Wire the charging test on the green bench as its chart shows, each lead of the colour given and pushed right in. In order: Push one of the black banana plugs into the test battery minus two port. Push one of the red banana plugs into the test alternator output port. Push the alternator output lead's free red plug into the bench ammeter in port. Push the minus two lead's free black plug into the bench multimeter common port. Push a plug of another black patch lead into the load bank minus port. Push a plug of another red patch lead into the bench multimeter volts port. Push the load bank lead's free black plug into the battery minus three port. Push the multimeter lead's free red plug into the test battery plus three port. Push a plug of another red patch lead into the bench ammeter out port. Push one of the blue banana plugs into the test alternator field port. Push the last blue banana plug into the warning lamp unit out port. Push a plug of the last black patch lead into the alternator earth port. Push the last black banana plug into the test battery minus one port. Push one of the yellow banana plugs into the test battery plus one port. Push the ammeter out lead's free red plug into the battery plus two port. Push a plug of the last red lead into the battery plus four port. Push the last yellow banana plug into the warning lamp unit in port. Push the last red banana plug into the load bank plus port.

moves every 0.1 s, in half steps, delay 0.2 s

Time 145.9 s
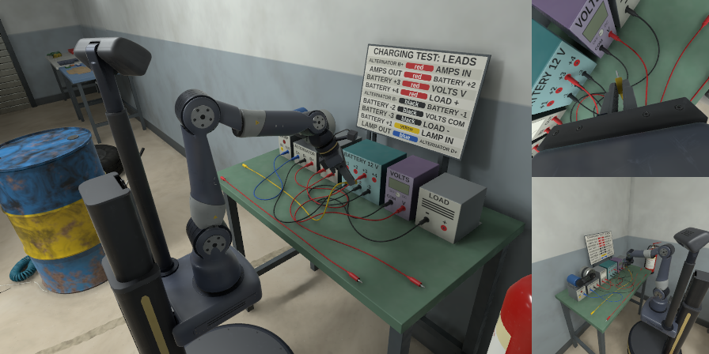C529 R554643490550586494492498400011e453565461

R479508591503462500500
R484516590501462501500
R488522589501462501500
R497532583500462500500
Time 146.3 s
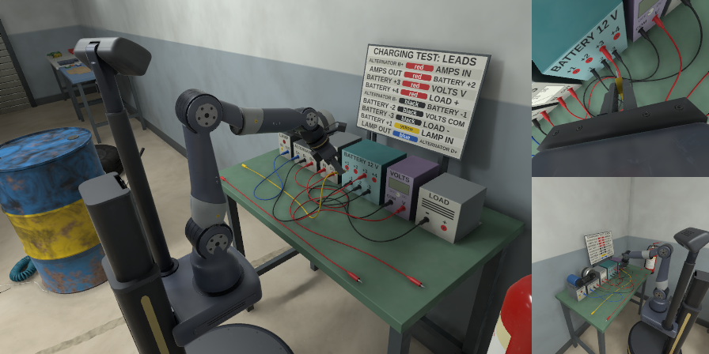C529 R549644513549587511524498403011e454566462

R506538570500464500500
R513540550503470500500
R515534526503478500500
R514524509500486500500
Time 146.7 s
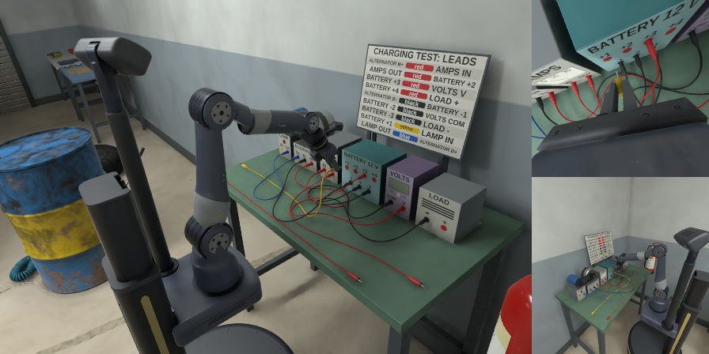C529 R549652530544587523550498413011e461567469

hold
hold
R499498499
hold
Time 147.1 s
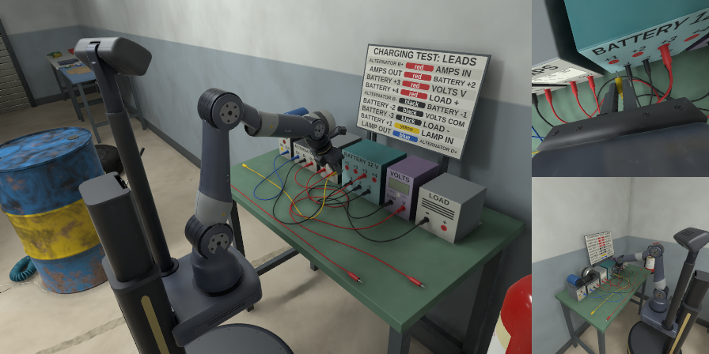C529 R551656532541587527557498418011e466569472

hold
R508498503503500500500
R515496508
R518496511
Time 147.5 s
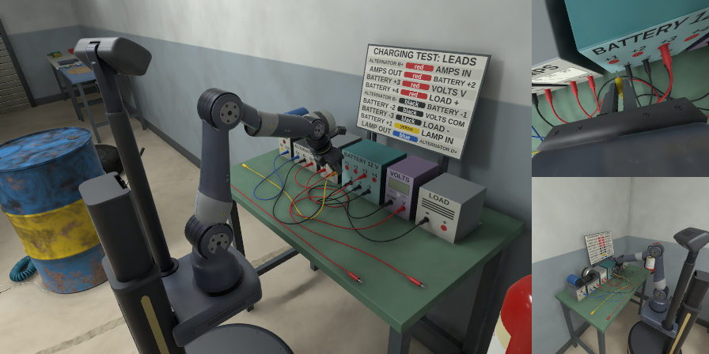C529 R551656532541587527557499418011e466569472

R518498511
R518498511
R518498511
R521498511
